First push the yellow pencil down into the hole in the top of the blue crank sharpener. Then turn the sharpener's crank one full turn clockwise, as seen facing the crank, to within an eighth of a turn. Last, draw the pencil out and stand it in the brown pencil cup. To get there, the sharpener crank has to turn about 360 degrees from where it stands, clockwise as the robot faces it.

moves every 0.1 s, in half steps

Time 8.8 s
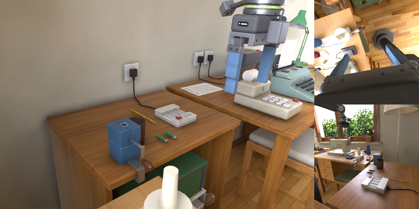C522 R546533360500600500576500565110

hold
R496502507499494499500
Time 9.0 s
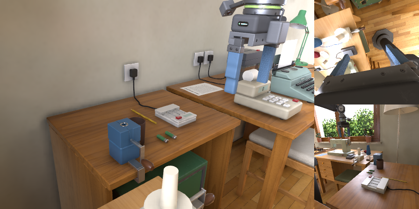C522 R546533360500600500576500565110

R490504518499486499493
R483510537497472497500
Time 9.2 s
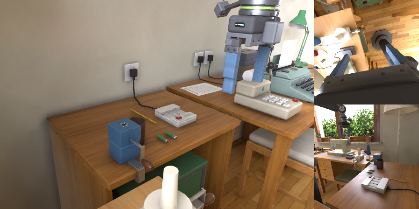C522 R544534362501600499571500570110

R474514554494456494488
R464520572494444491500
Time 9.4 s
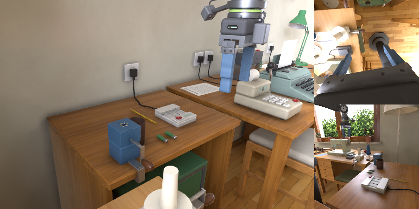C522 R541535369503600497557500582098

R461520580496438490494
R461522583496436490500
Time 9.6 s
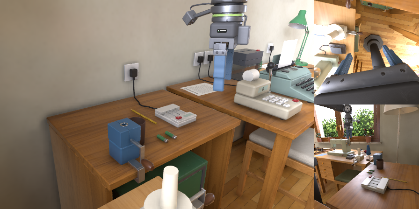C522 R537537378508600497537500593092

R461522583497434489494
R460522587500434489500
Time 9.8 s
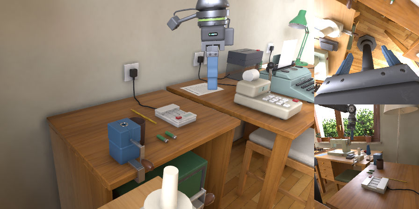C522 R533540387513599498513500599086

R460520587501434490494
R460520587501434490500
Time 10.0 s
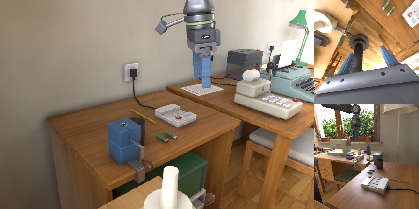C522 R529542396516599501489500599080

R457522587503432489495
R458522586504434490500
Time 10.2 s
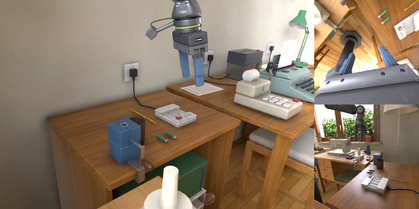C522 R525544405520598506466501594075

R458520586506436492494
R457520590509434492500
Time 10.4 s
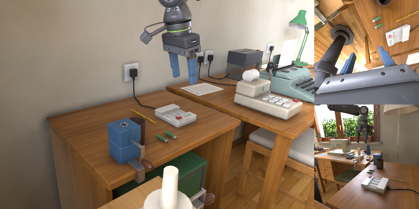C522 R521546415520597513444501583069

R455520589509434492494
R455520589510434493500
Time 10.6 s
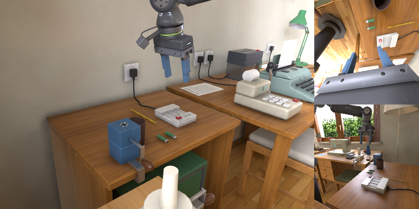C522 R516548425520596520426501567063

R454522590511432494494
R454520587513434496500
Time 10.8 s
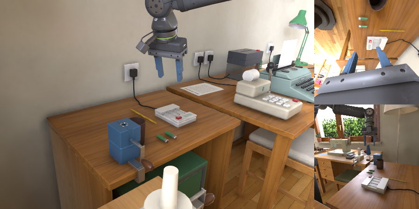C522 R512551434516595528412501547057

R451520587511434497495
R450526589513434499500
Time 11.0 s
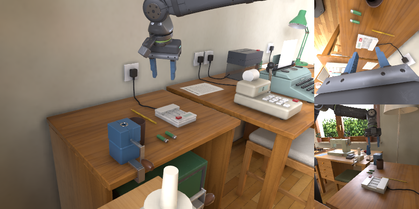C522 R507553444510593535403501525052

R450534589513434502495
R451546582513436502500
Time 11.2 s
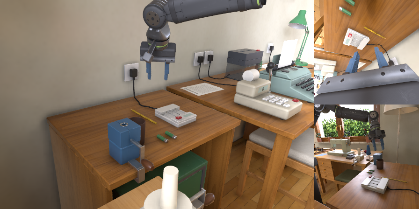C522 R502557453501592540400500501047

R453562580511438503497
R456576569510444504500
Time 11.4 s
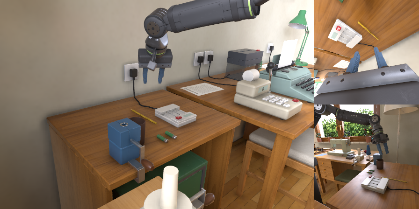C522 R497564461492590542402501479044

R461588563510450504500
R466592551508458506500
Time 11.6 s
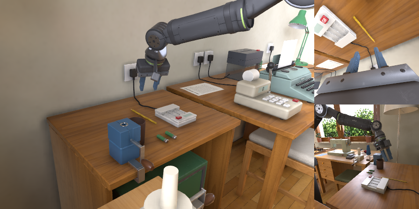C522 R494574468484589543407501463044

R473596541506466506496
R476596532504472504500
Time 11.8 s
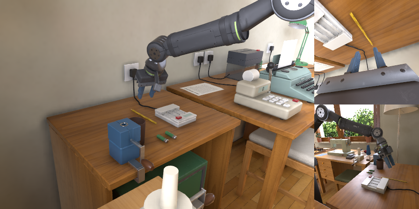C522 R491584472478588542412500452040

R481596527504478504500
R486580520503482503500
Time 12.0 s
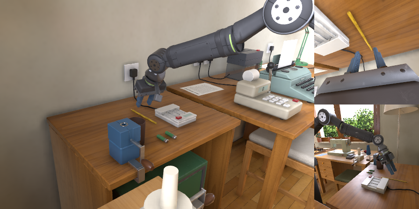C522 R490594475474587541416500446040

R490560513503488503500
R493534507501492501500
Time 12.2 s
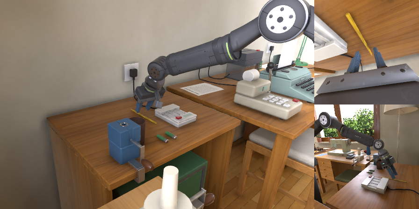C522 R488599476472587541418500443040

hold
hold
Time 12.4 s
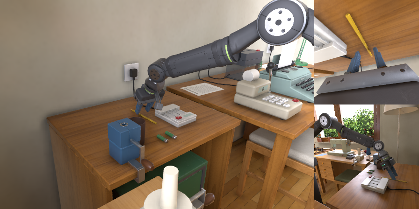C522 R488600476471587541419501442040

hold
R500500500
hold
R497506500
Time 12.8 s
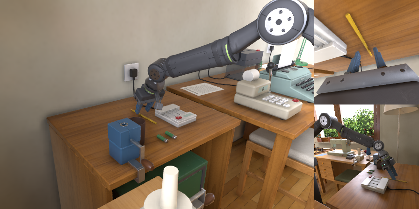C522 R488600476471587541419500442040

R497510500
R497512500
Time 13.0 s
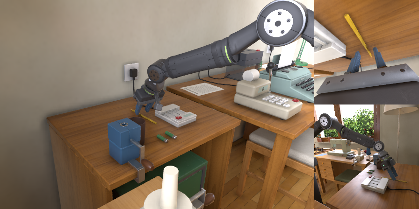C522 R488601476471587541419500442040

R499510501
R500512500
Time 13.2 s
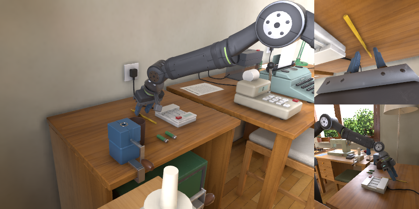C522 R488602476471587541419500442040

R500514500
R500514500
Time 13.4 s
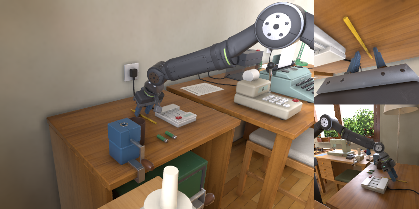C522 R488603476471587541419500442040

R500512500
R500500500
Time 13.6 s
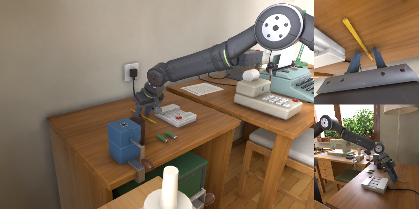C522 R488604476471587541419500442040

hold
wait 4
R500500500500500500460
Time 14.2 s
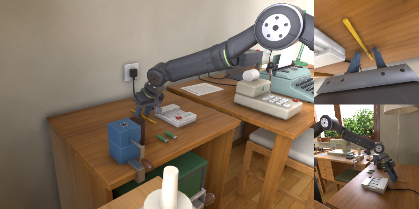C522 R488604476471587541419500442040

hold
hold
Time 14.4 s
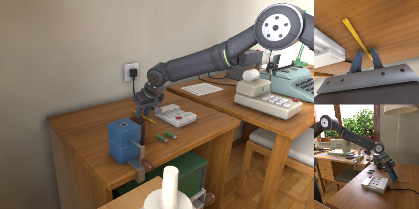C522 R488604476471587541419500442019

hold
hold
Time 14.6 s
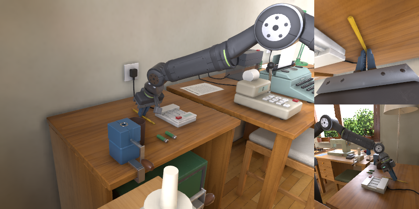C522 R488604476471587541419500442006

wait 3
R500484500
R501464496500502500500
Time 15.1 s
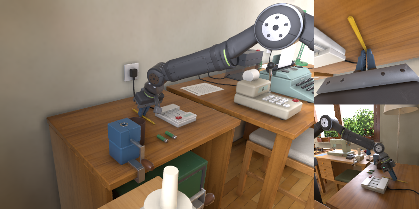C522 R488603476471587541419500442006

R507438484494508497500
R514426469486516491500
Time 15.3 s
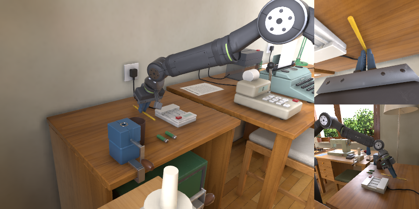C522 R488597475473588540417500444006

R524420445475526486500
R533424422465536481500
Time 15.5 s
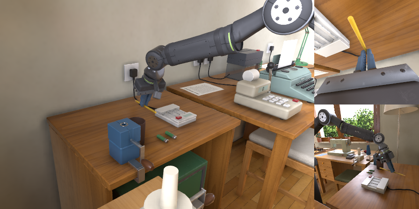C522 R491589470480592535413499451006

R537426410458542480500
R536432408456544481500
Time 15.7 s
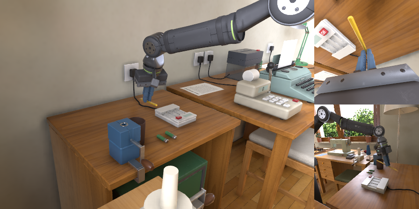C522 R494581461490597524406499465006

R535432404455544486500
R530434405453544490500
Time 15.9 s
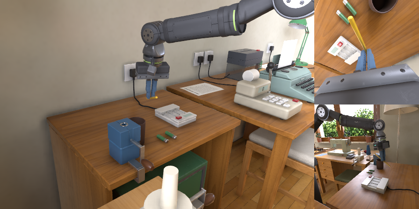C522 R498574451497600509402499480006

R522436405451544493500
R511444411452542497500
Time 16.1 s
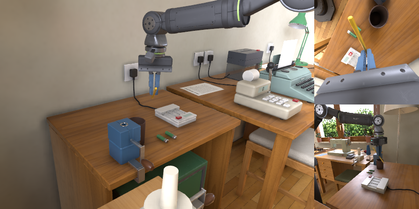C522 R500567441500600493400499497006

R499448414450544501500
R491454419452544505500
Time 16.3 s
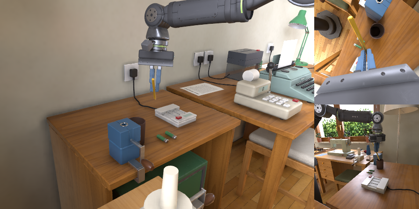C522 R500561432496597476401499513006

R479462425453544510500
R468468428455544514500
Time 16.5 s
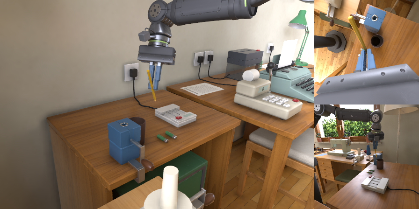C522 R498557424488592462404499528006

R458474432455544517500
R452476435457544519500
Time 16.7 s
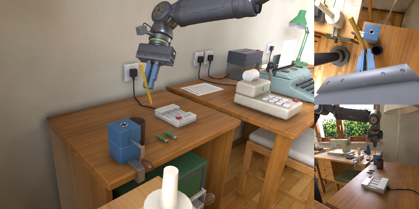C522 R494554417476584451410500543006

R448478439459544524500
R448478442462544527500
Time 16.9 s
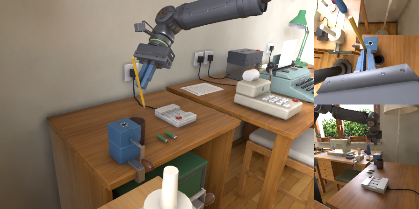C522 R488552410461574445418500557006

R451490450466540528500
R459502459470536527500
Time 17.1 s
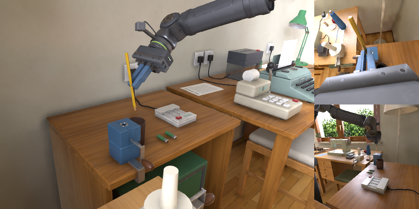C522 R483550405446562443427500568006

R473518476480528520500
R487526490489518511500
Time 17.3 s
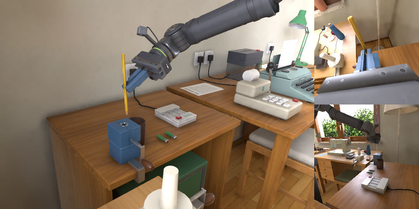C522 R480552402436553445435500576006

R496522499494508506500
hold
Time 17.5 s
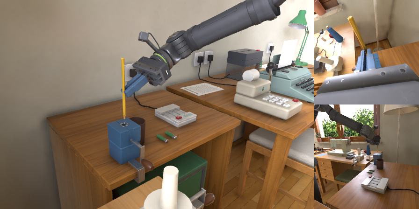C522 R480554402433550446437500578006

hold
hold
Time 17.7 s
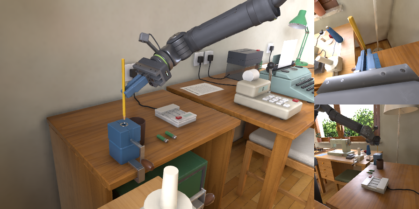C522 R480555402433550446437500578006

R499510501
R497520503
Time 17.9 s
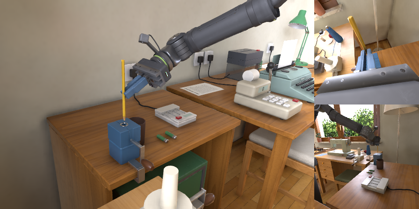C522 R479556402433550446437500578006

R499524501
R499524501
